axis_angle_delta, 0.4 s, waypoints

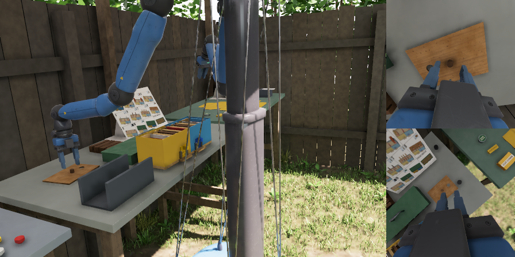R 448 -433 343, 51 -16 -85, -31 -95 0, 19. L 516 400 47, -9 1 -100, 13 99 0, 50. Base. Camera -750 987 505, 65 -72 -25, -75 -66 -6

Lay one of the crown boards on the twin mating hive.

right position: 0.0 0.0 0.0
left position: -0.1 -0.1 -2.6; rotation: 0.04 -0.13 -0.99 0.5
base: 0.0 0.0 0.0
